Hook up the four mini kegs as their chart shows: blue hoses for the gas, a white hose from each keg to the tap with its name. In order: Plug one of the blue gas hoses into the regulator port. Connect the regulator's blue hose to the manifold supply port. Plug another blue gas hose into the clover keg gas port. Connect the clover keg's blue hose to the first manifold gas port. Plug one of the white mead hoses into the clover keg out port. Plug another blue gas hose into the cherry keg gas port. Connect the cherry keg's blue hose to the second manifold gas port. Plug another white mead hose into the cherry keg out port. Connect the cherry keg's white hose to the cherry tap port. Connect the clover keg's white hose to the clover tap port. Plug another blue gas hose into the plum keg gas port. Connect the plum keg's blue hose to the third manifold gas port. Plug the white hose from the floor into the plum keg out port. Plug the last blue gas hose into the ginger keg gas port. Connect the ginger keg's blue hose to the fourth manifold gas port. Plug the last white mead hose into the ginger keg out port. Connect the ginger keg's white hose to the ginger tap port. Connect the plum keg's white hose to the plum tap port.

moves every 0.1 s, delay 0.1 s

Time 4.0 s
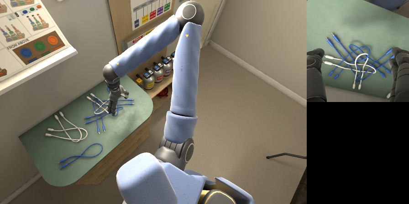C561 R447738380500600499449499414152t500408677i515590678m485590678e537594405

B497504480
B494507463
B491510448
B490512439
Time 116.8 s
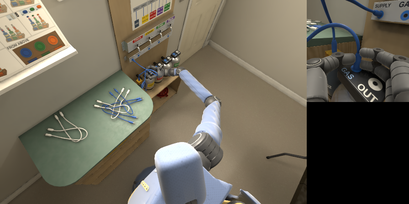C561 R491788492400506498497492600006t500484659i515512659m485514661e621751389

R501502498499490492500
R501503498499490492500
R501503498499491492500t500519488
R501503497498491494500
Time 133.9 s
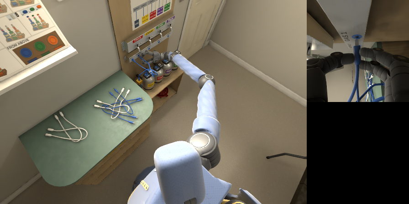C561 R480762511402500480502600491007t500482659i515512662m485511661e603719414

hold
R499499499500501499500
R498499499500503499500
R497498500500503500500
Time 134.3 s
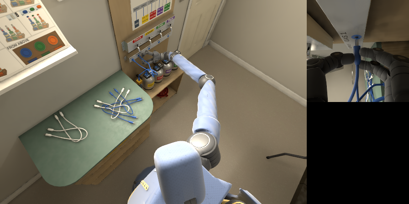C561 R479762511402501482502600490007t500482659i515512662m485511661e604719414

R497497501
R497498501
R497498502
R497498502
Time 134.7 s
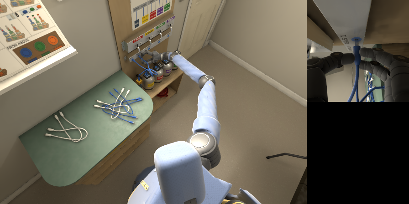C561 R478762512401500483502600490007t500482659i515512662m485511661e602720414

R497497501
R498498500
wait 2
R498498500
R497498501
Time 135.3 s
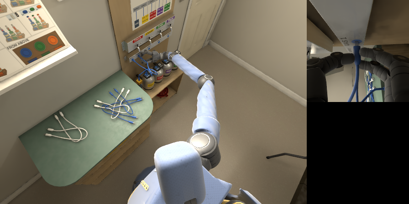C561 R478762513401500483502600490007t500482659i515512662m485511661e601720414

R495498502
R494498502
R494498502
R493498502
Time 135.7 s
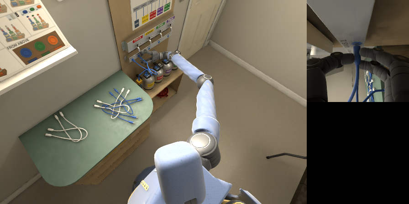C561 R477762514401500483502600490007t500482658i515512662m485511661e600720415

R492498503
R491498504
R491499505
R490499505
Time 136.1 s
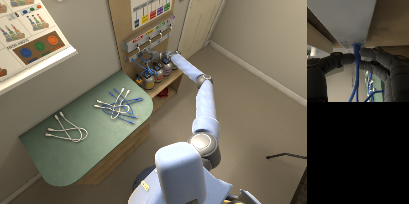C561 R476762515401500484502600490007t500482658i515512662m485511660e597720416

R491498503
R492498503
hold
hold
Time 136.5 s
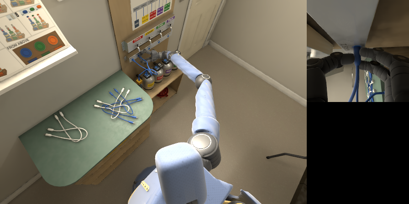C561 R475762515401500484502600491007t500482658i515512662m485511659e596720416

R495498501
R497498499
Rt500513493i500489492m500492495
Rt500502499i500501497m500504499
Rt500493501i500510498m500512500
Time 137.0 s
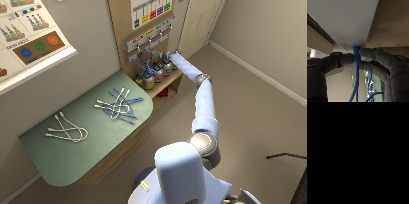C561 R475762515401500484502600491007t500482658i515512661m485511659e597720416

R496498499t500492502i500512499m500512501
Rt500491501i500511500m500510501
Rt500496500m500504501
Rt500499500i500504501
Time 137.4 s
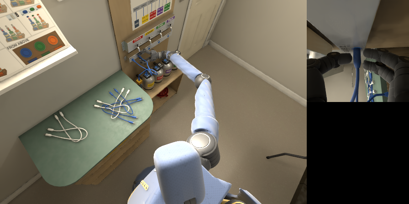C561 R474762516401500483502600490027t500474659i515523659m485524660e596720416

Rt500498500i500503501m500502500
R503498498i500502501
R507498497m500502500
R513498496
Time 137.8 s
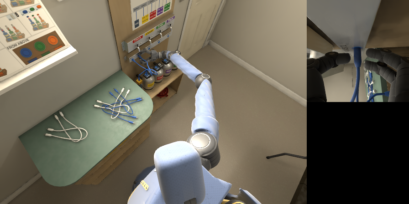C561 R475762516401500483502600490031t500472658i515527660m485526660e598719416

R519498495
R525497494
R531497493
R539497493
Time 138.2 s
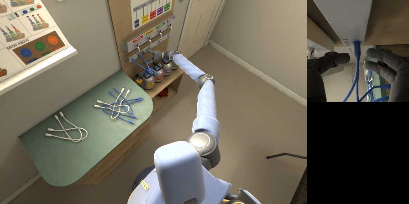C561 R484762514401500484502600490032t500472658i515527660m485526660e606719413

R545494495
R551491497
R554487497
R552478493
